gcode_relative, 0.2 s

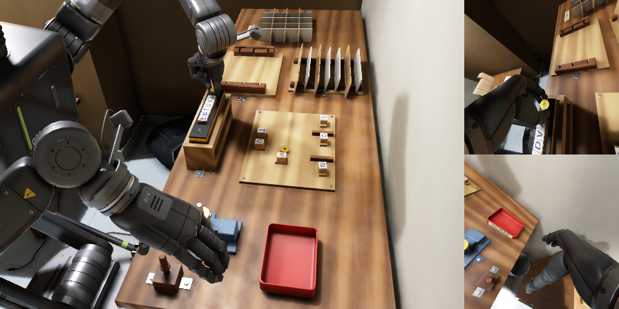R 503 -297 993, 0 0 -100, 100 0 0, 96, tips 15 -12 123, 21 106 124, 4 106 125, -13 107 122, -28 104 102. L 415 270 914, 0 0 -100, 54 -84 0, 20, tips 14 -27 125, 24 -62 126, 7 -62 125, -10 -40 66, -21 -39 59. Base. Camera 668 -617 1480, -18 73 -66, 98 19 -6

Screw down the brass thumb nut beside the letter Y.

T1 G91 G1 X0.2 Y0.4 Z0.0
T2 G91 G1 X0.4 Y0.1 Z-0.5 A-0.2 B0.2 C-2.6 S17.2
T2 M100 (index) 0.1 -1.8 0.2
T2 M100 (middle) 0.0 4.1 0.1
